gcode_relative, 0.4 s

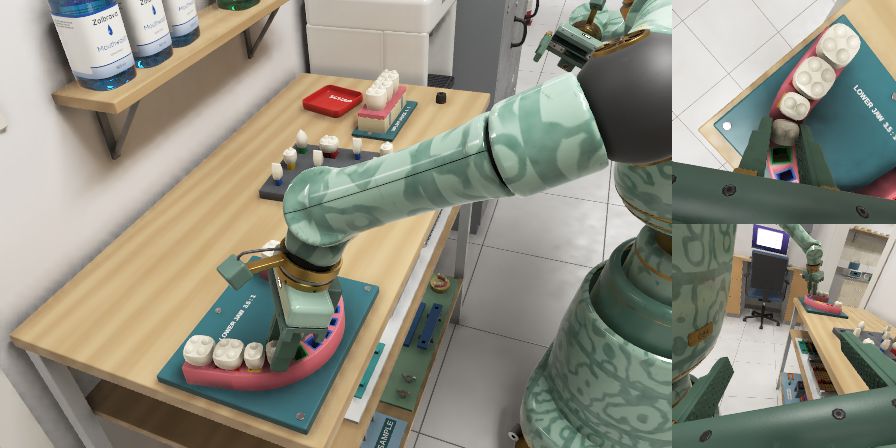R 304 -84 136, -18 98 -10, 89 20 41, 110. L 325 700 62, 21 29 -93, 81 -59 0, 25. Camera -36 970 589, 54 -58 -61, -77 -64 -7

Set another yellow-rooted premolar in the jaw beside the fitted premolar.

T1 G91 G1 X0.0 Y0.1 Z0.0
T2 G91 G1 X0.6 Y0.0 Z-0.2 A-0.1 B0.1 C0.0 S36.4
